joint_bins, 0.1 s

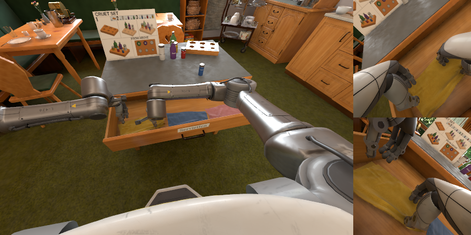R joints 68 28 -71 103 -144 81 -104, 553 53 695, 0 0 -100, 98 22 0, 44, tips 14 21 134, 24 81 136, 6 81 135, -11 81 131. L joints 62 64 -73 129 55 -78 81, 551 199 758, -28 1 -96, -96 2 28, 30, tips 15 -28 134, 25 -74 135, 6 -74 136, -11 -74 132. Torso joints 561. Base. Camera 130 -11 1253, 61 -10 -79, -17 -99 0

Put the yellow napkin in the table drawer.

127 128 127 127 127 127 128 107 128 128 128 128 128 128 128 128 128 128 128 128 128 128 128 128 128 128 128 74 128 128 128 128 128 128 128 128 128 128 128 128 128 128 128 128
